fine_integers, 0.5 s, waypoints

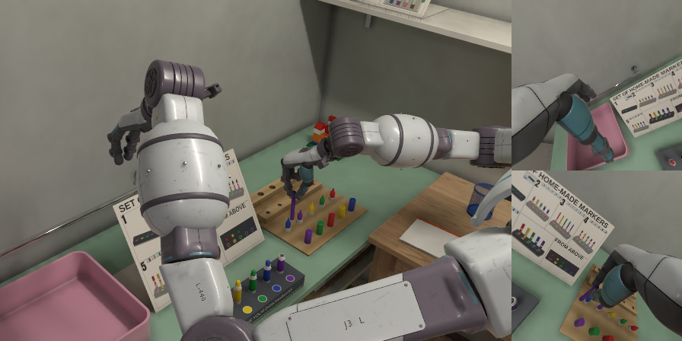R 688 -154 199, 3 -1 -100, 100 2 3, 0, tips 21 43 153, 25 70 155, 9 56 79. L 752 316 465, 0 0 -100, -100 0 0, 119, tips 22 14 152, 30 -130 154, 6 -130 154. Base. Camera 22 889 1050, 52 -67 -54, -77 -64 6
68819,-15447,19932,21857,22231,244,0,2133,4311,15291,2490,6997,15544,882,5554,7875,75168,31569,46474,22201,-22198,-51,11900,2155,1358,15193,2990,-12960,15360,580,-13012,15448,0,0,0

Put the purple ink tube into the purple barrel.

63544,-4865,21900,20678,23336,403,17,2372,5248,15048,2632,5973,15220,885,5472,7925,75179,31591,46485,22203,-22199,-37,11900,2154,1358,15193,2990,-12960,15360,580,-13012,15448,13,-9,2
